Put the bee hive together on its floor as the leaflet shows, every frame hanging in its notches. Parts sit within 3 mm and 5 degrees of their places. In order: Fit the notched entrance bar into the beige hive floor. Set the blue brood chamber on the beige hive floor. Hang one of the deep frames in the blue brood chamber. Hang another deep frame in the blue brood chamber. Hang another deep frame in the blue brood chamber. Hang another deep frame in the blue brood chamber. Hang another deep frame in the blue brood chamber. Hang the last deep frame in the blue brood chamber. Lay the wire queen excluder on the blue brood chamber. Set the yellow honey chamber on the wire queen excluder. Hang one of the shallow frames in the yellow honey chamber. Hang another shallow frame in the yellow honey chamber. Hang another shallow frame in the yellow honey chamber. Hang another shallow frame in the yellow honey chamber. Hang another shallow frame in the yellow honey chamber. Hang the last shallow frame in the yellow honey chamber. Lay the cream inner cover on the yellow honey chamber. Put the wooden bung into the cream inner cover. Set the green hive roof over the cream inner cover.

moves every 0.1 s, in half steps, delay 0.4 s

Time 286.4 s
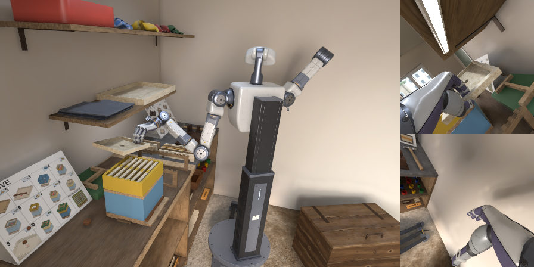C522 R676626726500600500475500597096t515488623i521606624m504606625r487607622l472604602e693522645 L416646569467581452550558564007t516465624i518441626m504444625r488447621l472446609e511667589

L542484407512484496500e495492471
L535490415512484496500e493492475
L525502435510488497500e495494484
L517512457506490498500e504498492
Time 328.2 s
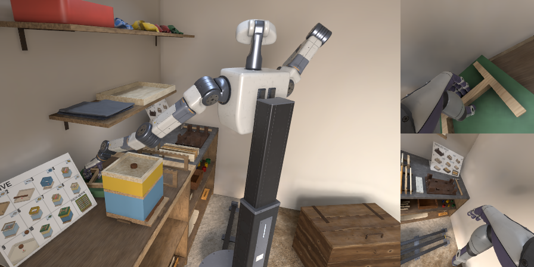C522 R617598665500600500451500587096t515488623i521606624m504606625r487607622l472604602e655493591 L357696553499600499600501496031t515477624i521430626m504430625r488429622l472428610e445612511

Lt500495500i500507500m500505500r500505500l500506500
Lt500496500i500507500m500505500r500505500l500506500
Lt500496500i500502499m500505500r500505500l500506500
Lt500500499m500505500r500505500l500506500
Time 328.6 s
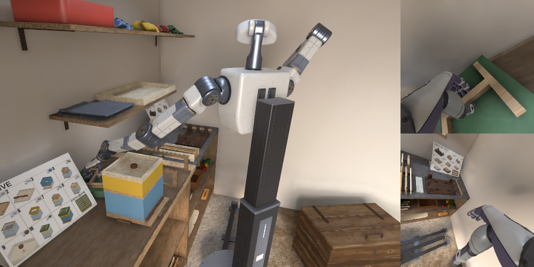C522 R617598665500600500451500587096t515488623i521606624m504606625r487607622l472604602e655493591 L357696553499600499600501496024t515473624i521434626m504433625r488432622l472431610e445612511

Lt500498500i499505499m500501500r500507500l500507500
Lt501488496i499511497m501503498r500507500
Lt502477493i499516496m501505497r500505499
Lt503470488i499518494m501507497r501505498
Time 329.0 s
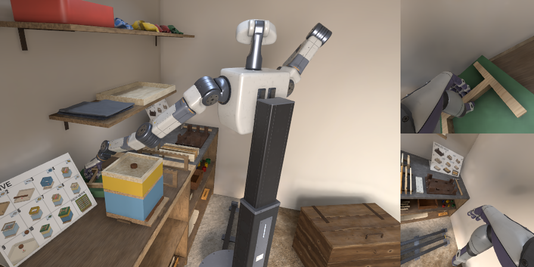C522 R617598665500600500451500587096t515488623i521606624m504606625r487607622l472604602e655493591 L357696553499600499600501496015t515469625i522438626m504439626r488439622l472439610e445612511

Lm500506497r501506498
Lt503471488i499518493m500507497r501505498
hold
Lr501506497
L500500500
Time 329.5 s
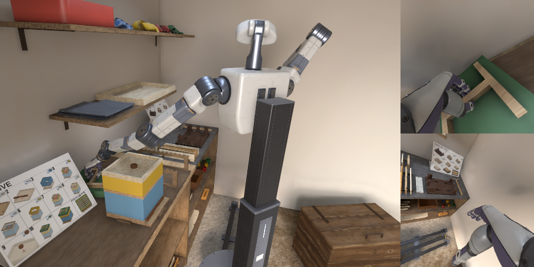C522 R617598665500600500451500587096t515488623i521606624m504606625r487607622l472604602e655493591 L357696553499600499600501496012t515468624i521440626m504441625r487443622l472445610e445612511

L500494500
L500486497
L499474496r500505498
L499466496
L502466496
L502476499
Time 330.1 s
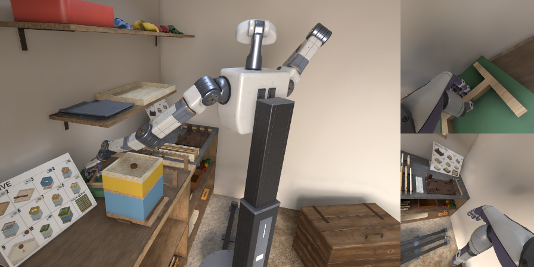C522 R617598665500600500451500587096t515488623i521606624m504606625r487607622l472604602e655493591 L357696553499600499600501496012t516468624i521440626m504441625r488443622l472445610e445612511

L502488499
hold
hold
hold
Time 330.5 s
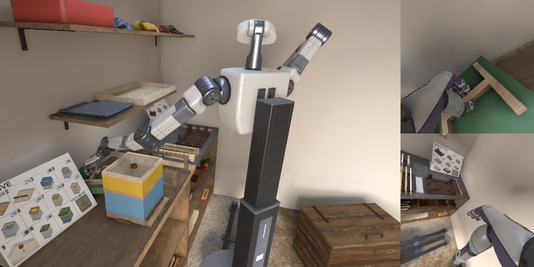C522 R617598665500600500451500587096t515488623i521606624m504606625r487607622l472604602e655493591 L357690552499600499600501496012t516468624i521440626m504441625r487444622l472445610e444612505

L499494496503502500500
L497490492508504501500t501471488m500505498
L497488487511506501500
L496484485515508503500
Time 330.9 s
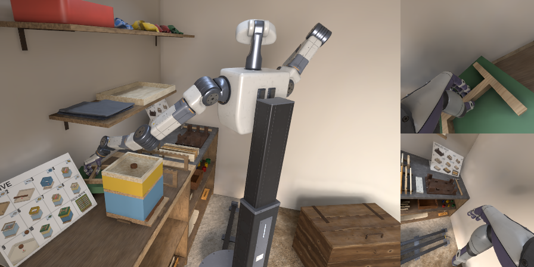C522 R617598665500600500451500587096t515488623i521606624m504606625r487607622l472604602e655493591 L357689552499600499600501496012t516468624i521440626m504441625r487444622l472445610e444612503

L495482484518510504500
L496482485518510504500
L496480485518510504500
L496482485517510502500
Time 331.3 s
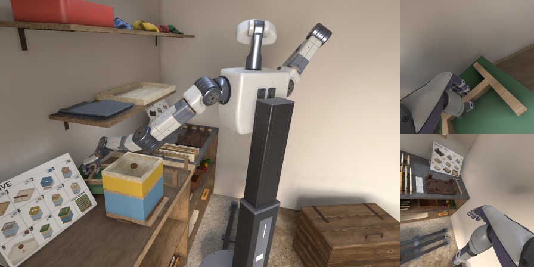C522 R617598665500600500451500587096t515488623i521606624m504606625r487607622l472604602e655493591 L357688551498600506600502493012t516468624i521440626m504441625r487443622l472445610e444612500

L496484488512508503500
L498488491510506503500
hold
hold
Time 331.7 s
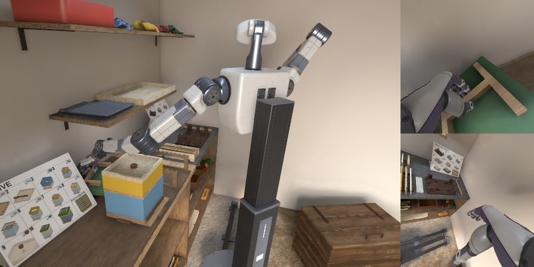C522 R617598665500600500451500587096t515488623i521606624m504606625r487607622l472604602e655493591 L355684548496598519599507486012t516468624i521440626m504441625r487443622l472445610e445610490

hold
L500496500
L500496500501500502500
L500492497504502502500
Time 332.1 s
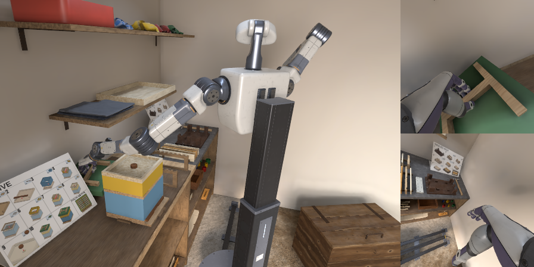C522 R617598665500600500451500587096t515488623i521606624m504606625r487607622l472604602e655493591 L355682547496597525598509483012t516468624i521440626m504441625r487443622l472445610e444609486

L501490494507506502500
L499484493511508504500t500471488r501505498
L499480493515510506500
L501474494516512505500
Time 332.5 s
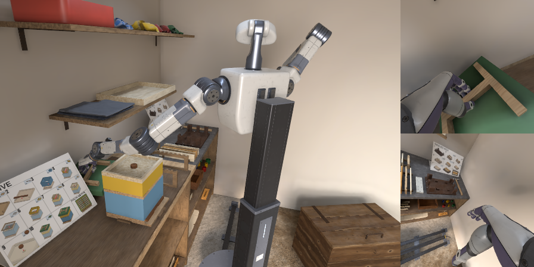C522 R617598665500600500451500587096t515488623i521606624m504606625r487607622l472604602e655493591 L355682547495597525598509482012t516468624i521440626m504441625r487443622l472445610e444609486

L499470496518512506500
L500464500516512508500
L506462505515512509500e494476472
L513454513513512513500e495480471
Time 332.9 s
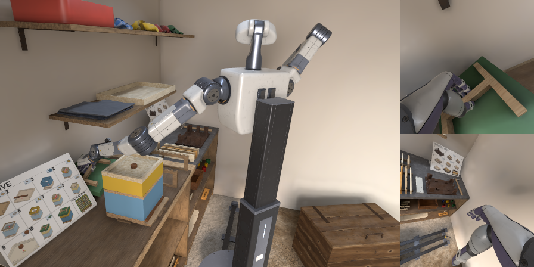C522 R617598665500600500451500587096t515488623i521606624m504606625r487607622l472604602e655493591 L355679546494594534596514477012t515468624i521440626m504441625r487443622l472445610e444606481

L517452515511510514500
L522454516507510515500
L532458515505510516500e523508467
L541462514502506519500e557554469
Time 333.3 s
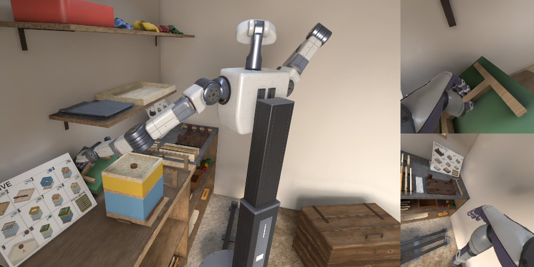C522 R617598665500600500451500587096t515488623i521606624m504606625r487607622l472604602e655493591 L355672547492589545593524470012t515468624i521440626m504441625r487443622l472445610e442601476

L541466504500502520500e573574474
L539464498499502521500e575570482
L540466496497502522500e573564489
L542468495496500521500e572556495
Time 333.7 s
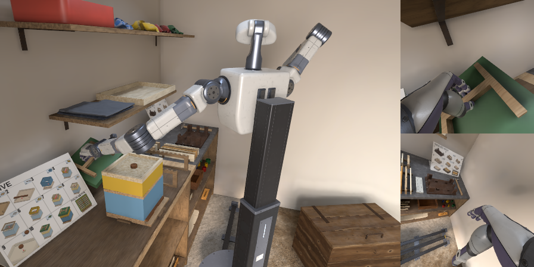C522 R617598665500600500451500587096t515488623i521606624m504606625r487607622l472604602e655493591 L359663550486586550587534465012t515468624i521440626m504441625r487443622l472445610e444599469

L543470497496500521500e570548499
L542470495496498521500e567542501
L541472494495498519500e562536502
L534478494495498514500
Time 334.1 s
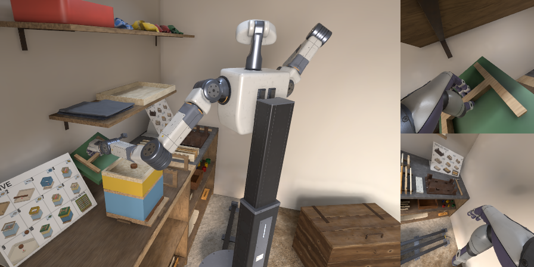C522 R617598665500600500451500587096t515488623i521606624m504606625r487607622l472604602e655493591 L369656550472583548580548463012t515468624i521440626m504441625r487443622l472445610e461614465

L523484497497500510500
L512492499499500506500
hold
L500498500500500500500
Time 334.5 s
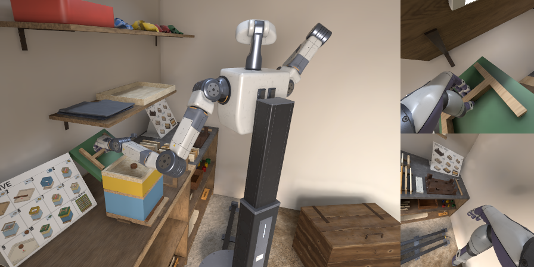C522 R617598665500600500451500587096t515488623i521606624m504606625r487607622l472604602e655493591 L377650549460580544573558462012t515468624i521440626m504441625r487443622l472445610e475624465

hold
hold
L506492498500500503500
L511486491498498507500
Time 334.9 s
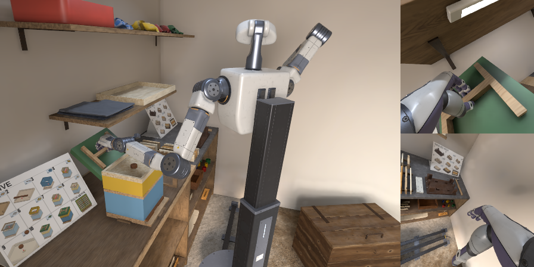C522 R617598665500600500451500587096t515488623i521606624m504606625r487607622l472604602e655493591 L379648549457579544571560462012t515468624i521440626m504441625r487443622l472445610e480626466

L518474481495494514500
L524464472494492518500
L514462456491490517500
L500468442487490513500
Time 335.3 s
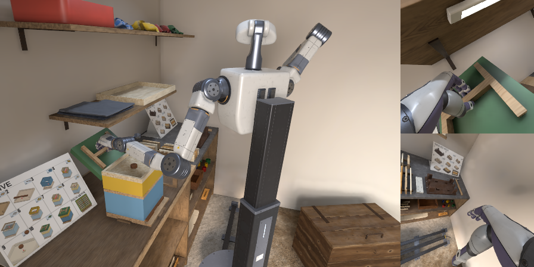C522 R617598665500600500451500587096t515488623i521606624m504606625r487607622l472604602e655493591 L379648548456579543570560462012t515468624i521440626m504441625r487443622l472445610e480626466

L484482434489492506500m501504498r501506497
L473492432492494499500
L466496430491494495500
L462492431491492492500
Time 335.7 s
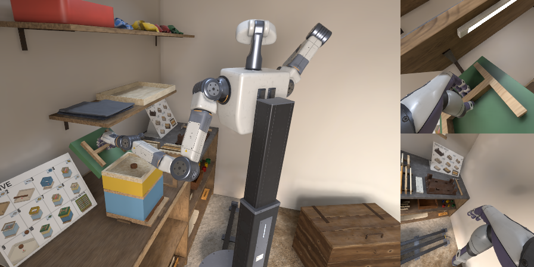C522 R617598665500600500451500587096t515488623i521606624m504606625r487607622l472604602e655493591 L382641540444575535565566462012t515468624i521440626m504441625r487443622l472445610e489629466

L464484434492492486500
L467470437491492482500
L473456442491492479500
L483448452490492477500
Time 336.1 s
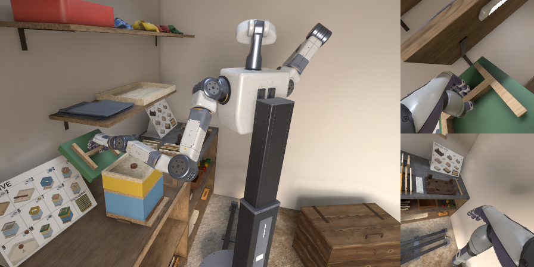C522 R617598665500600500451500587096t515488623i521606624m504606625r487607622l472604602e655493591 L376639525444579526568562461012t515468624i521440626m504441625r488443622l472445610e488624458

L500440464490494475500
L519440472489494473500
L542448480490494475500
L561460483493496478500
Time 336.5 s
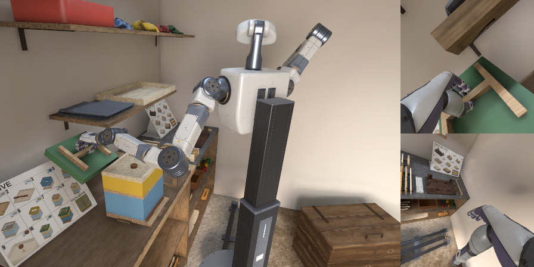C522 R617598665500600500451500587096t515488623i521606624m504606625r487607622l472604602e655493591 L369633512455587518578549462012t515468624i521440626m504441625r488443622l472445610e479612448

L570474486494498482500
L574486488495498484500
L577494491495498486500e538512491
L578496495496500488500e542524498
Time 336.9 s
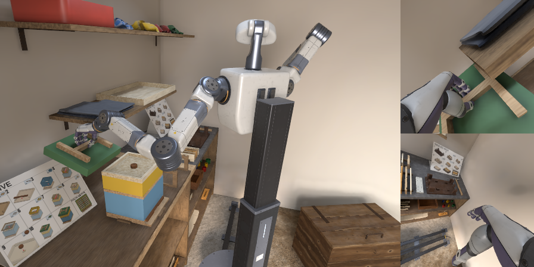C522 R617598665500600500451500587096t515488623i521606624m504606625r487607622l472604602e655493591 L374623506470595511587532462012t515468624i521440626m504441625r488443622l472445610e474601441

L576498499497500490500e541516494
L576500504497500490500e540508489
L578504505497500490500e542526502
L579508507498500491500e546534510
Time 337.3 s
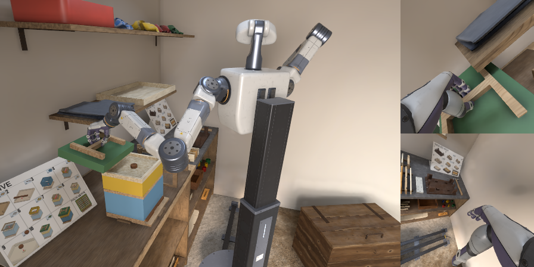C522 R617598665500600500451500587096t515488623i521606624m504606625r487607622l472604602e655493591 L392620504482598507591519463012t515468624i521440626m504441625r488443622l472445610e480600438

L575510512498500491500e544522504
L572514515498500491500
L565516515497502492500
L554518514498502494500
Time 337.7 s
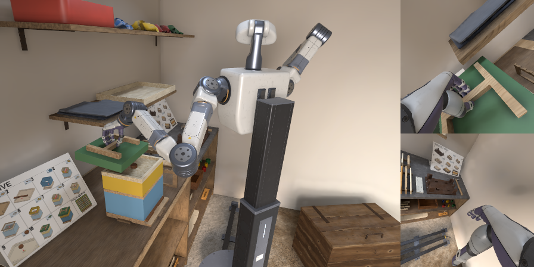C522 R617598665500600500451500587096t515488623i521606624m504606625r487607622l472604602e655493591 L407620504489599505592512462012t515468624i521440626m504441625r488443622l472445610e489604437

L533518510499500496500
L512518503
L503512500
hold
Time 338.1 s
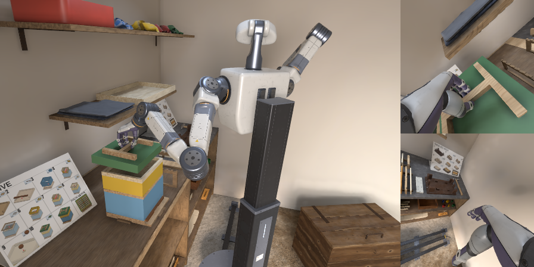C522 R617598665500600500451500587096t515488623i521606624m504606625r487607622l472604602e655493591 L424624508495600503592506462012t515468624i521440626m504441625r488443622l472445610e498607438

L500498500
hold
hold
hold
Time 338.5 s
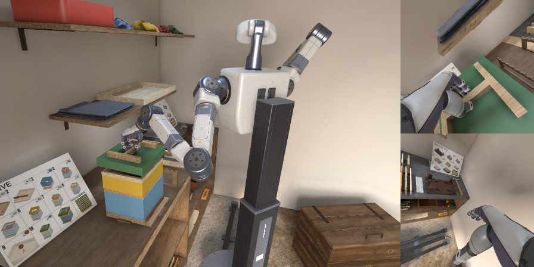C522 R617598665500600500451500587096t515488623i521606624m504606625r487607622l472604602e655493591 L427628508496600503592505462012t515468624i521440626m504441625r488443622l472445610e502609438

hold
L500496500
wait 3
L500502500499500498500
L500508500499500496500
L500520500
L500528500
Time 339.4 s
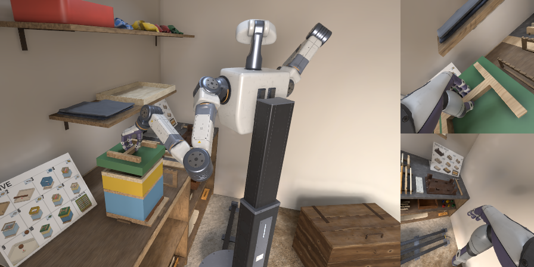C522 R617598665500600500451500587096t515488623i521606624m504606625r487607622l472604602e655493591 L427627508496600503592505462012t515468624i521440626m504441625r488443622l472445610e502608438

L502526499
L502518499t501471488m499504499
L502516499
L501516502
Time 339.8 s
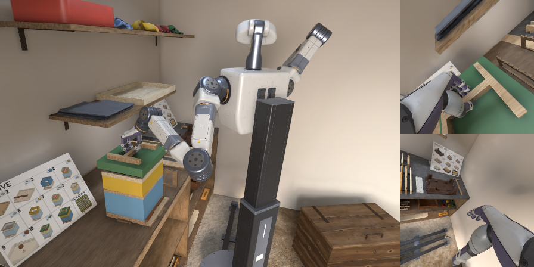C522 R617598665500600500451500587096t515488623i521606624m504606625r487607622l472604602e655493591 L427631508498600503592503462012t515468624i521440626m504441625r488443622l472445610e502609438

L501516502
L501516502
L500516500
L502514499
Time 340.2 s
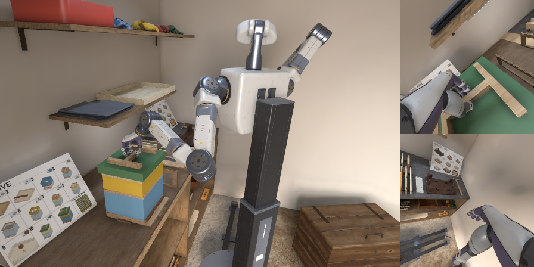C522 R617598665500600500451500587096t515488623i521606624m504606625r487607622l472604602e655493591 L427635508498600503592503462012t515468624i521440626m503441625r488443622l472445610e505610439

L503514500
L501512502
hold
L500500500
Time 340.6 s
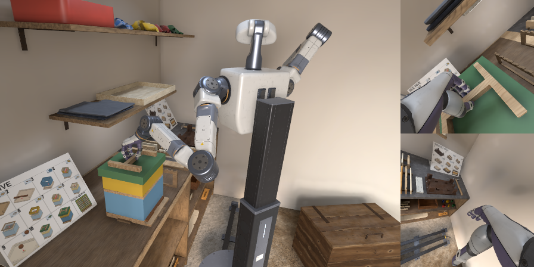C522 R617598665500600500451500587096t515488623i521606624m504606625r487607622l472604602e655493591 L427640508498600503592503462012t515468624i521440626m503441625r488443622l472445610e507611440

hold
hold
L500500500t500485495i500509497m500502499r500503499
Lt500501500i500501500m500501500r500501500
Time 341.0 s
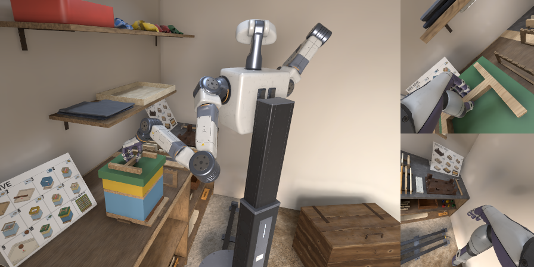C522 R617598665500600500451500587096t515488623i521606624m504606625r487607622l472604602e655493591 L427642509498600503592503462012t515468624i521440626m503441625r488443622l472445610e508612441

Lt500502500i500498500m500498500r500498500l500498500
Lt500504500i500496500m500495500r500496500l500495500
Lt500508499i500489499m500490499r500492500l500484500
L502500499t500510500i499489499m500490500r500487500l500487500
Lt500505500i499493499m501493500r500490500l500492500
Li500499499l500495499
Lt500498500i500501500m501500500
Li500501500
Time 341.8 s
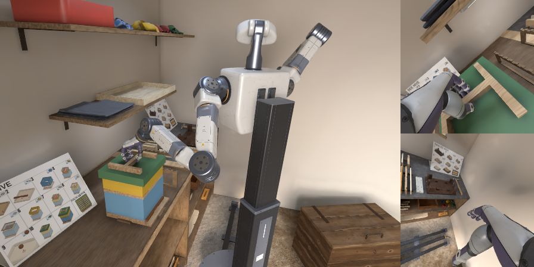C522 R617598665500600500451500587096t515488623i521606624m504606625r487607622l472604602e655493591 L427642509498600503592503462022t515472624i522435626m503436625r487439622l472439610e508612441

L500496500
L500488500
L500474500
L500458500
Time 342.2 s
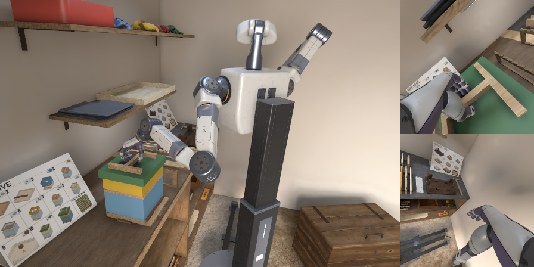C522 R617598665500600500451500587096t515488623i521606624m504606625r487607622l472604602e655493591 L427642508498600503592503462033t515478624i521429625m504429625r487429622l472428609e508612441

L500456500
L500466500
L500478500
hold
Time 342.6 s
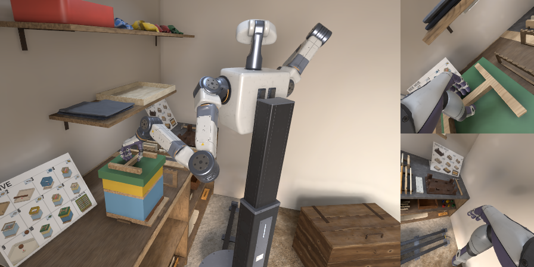C522 R617598665500600500451500587096t515488623i521606624m504606625r487607622l472604602e655493591 L427639508498600503592503462032t515477624i521429625m504430625r487429622l472427609e507611440

hold
hold
L493496498500500503500
L484488495502502506500
